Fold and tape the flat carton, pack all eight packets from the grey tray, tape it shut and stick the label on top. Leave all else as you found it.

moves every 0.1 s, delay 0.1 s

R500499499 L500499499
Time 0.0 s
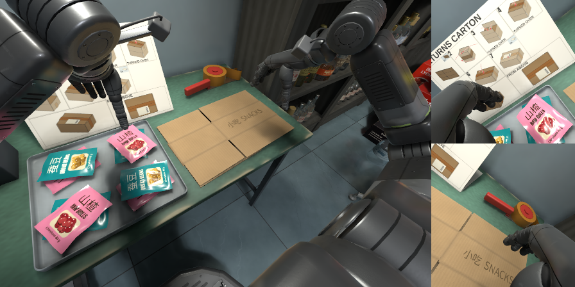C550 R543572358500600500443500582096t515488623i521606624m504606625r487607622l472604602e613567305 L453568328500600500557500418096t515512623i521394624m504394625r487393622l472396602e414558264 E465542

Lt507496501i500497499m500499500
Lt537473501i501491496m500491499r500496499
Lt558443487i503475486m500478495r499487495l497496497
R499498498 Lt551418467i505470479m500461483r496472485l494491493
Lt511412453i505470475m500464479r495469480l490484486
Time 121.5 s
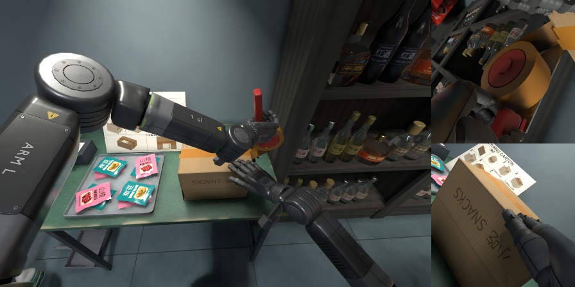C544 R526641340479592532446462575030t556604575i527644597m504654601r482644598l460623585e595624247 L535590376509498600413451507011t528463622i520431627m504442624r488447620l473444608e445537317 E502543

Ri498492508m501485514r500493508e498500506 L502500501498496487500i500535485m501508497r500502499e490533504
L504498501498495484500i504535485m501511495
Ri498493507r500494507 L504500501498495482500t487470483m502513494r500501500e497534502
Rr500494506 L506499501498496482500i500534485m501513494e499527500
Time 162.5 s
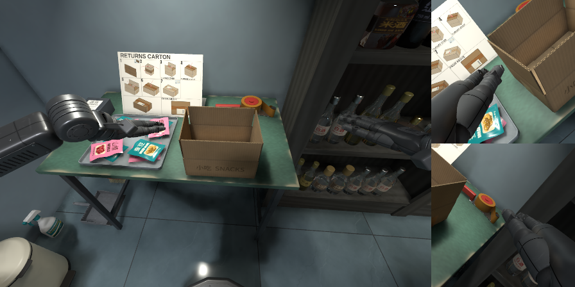C546 R593592329491596525481474594030t556604575i527644597m504654602r483645598l460623585e637545224 L447604343510599497473500404030t556396574i527357597m505346602r482355597l460377585e373567273 E502543

L500500500
R499499501500500500500
hold
hold
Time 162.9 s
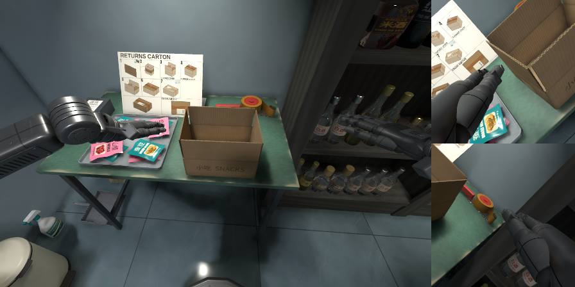C546 R594592329494596527479472594030t556604575i527644597m504654602r483645598l460623585e637544223 L447604342507600498472500404030t556396574i527357597m505346602r482355597l460377585e373567273 E502543

Lt503502501i500502502m500501500
Lt518519512i498509511m500506506r501502502
Lt521548530i497519518m499521516r502511510l502503504
Lt500576544i495527521m499533519r504521517l505506507
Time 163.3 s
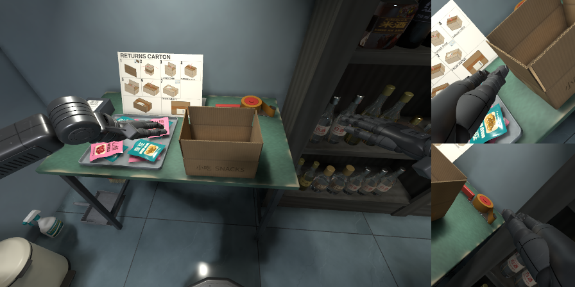C546 R594592329494596527479472594030t556604575i527644597m504654602r483645598l460623585e637544223 L447604342507600498472500404039t572413586i525365606m505354609r483358601l461377586e373567274 E502543

Lt457591540i496527517m499536516r504527518l508512512
Lt442572522i498520510m500524508r503520512l509513511
Lt458540506m500514503r502517507l506509508
Lt482520497i500504502r501511504
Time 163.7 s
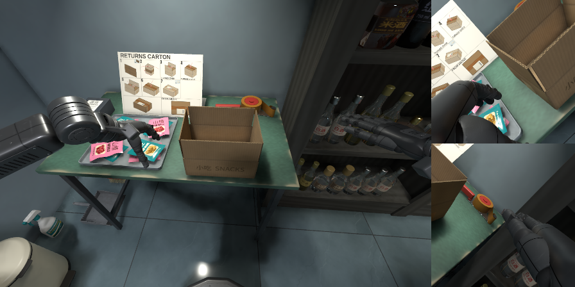C546 R594592329494596527479472594030t556604575i527644597m504654602r483645598l460623585e637544223 L447604342507600498472500404095t529500626i521392623m504389625r487384618l469390598e373567274 E502543

Lt491508497l501503503
Ll501503502
R499497500 L500497500m500501500l501501501
R499489500e500490500 L500489500e503503499
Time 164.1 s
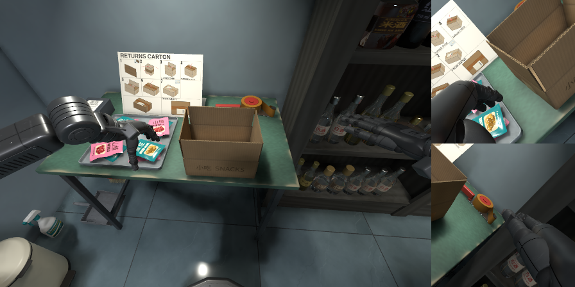C546 R594592329494596527479472594030t556604575i527644597m504654602r483645598l460623585e637544223 L447604342507600498472500404096t516512623i521394624m504393625r488393621l471395602e373567274 E502543

R500480500e500479500 L500480500501501500500e506503498
R500476500e500473500 L499477500e507501497
R500480499e500477501 L499481499500500500500e508500498
R500486500e500483501 L499487500e508503499
